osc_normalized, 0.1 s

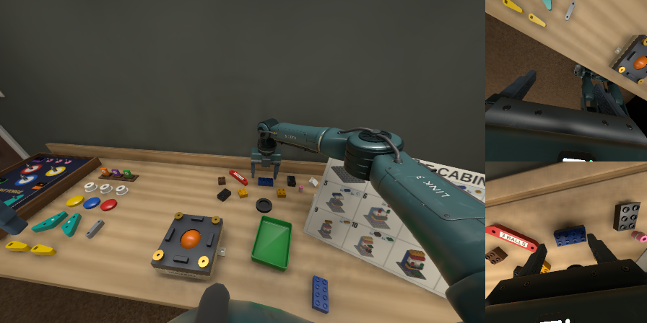R 614 -170 898, 0 0 -100, -22 -97 0, 79. L 321 399 1102, 1 -1 -100, 0 -100 1, 110. Base. Camera 116 -12 1349, 80 -11 -59, -14 -99 0

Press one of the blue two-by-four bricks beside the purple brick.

[-0.001, -0.001, -0.008, 0.000, 0.000, 0.000, -0.36, 0.000, 0.000, 0.000, 0.000, 0.000, 0.000, -1.00, 0.000, 0.000, 0.000]
